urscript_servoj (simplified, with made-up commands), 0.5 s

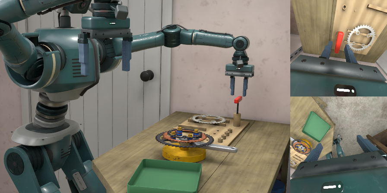R joints 145 58 -126 83 -64 106 -137, 435 -400 1205, 0 1 -100, -39 -92 0, 110. L joints 108 49 -121 50 110 -85 -94, 558 483 1008, 0 -1 -100, -100 2 0, 40. Torso joints 405. Base. Camera 945 -1261 1339, -42 89 -20, 90 43 1
right: servoj([2.5350, 1.0055, -2.1943, 1.4494, -1.1228, 1.8587, -2.3923])
right: rq_move(0)
left: servoj([1.8812, 0.8538, -2.1036, 0.8769, 1.9222, -1.4777, -1.6368])
left: rq_move(163)
set_torso([0.405])
set_base([0.000, 0.000, 0.0000])

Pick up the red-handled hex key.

right: servoj([2.5343, 1.0063, -2.1947, 1.4507, -1.1231, 1.8573, -2.3918])
left: servoj([1.7801, 0.8476, -2.1344, 0.8740, 1.9468, -1.3580, -1.6269])
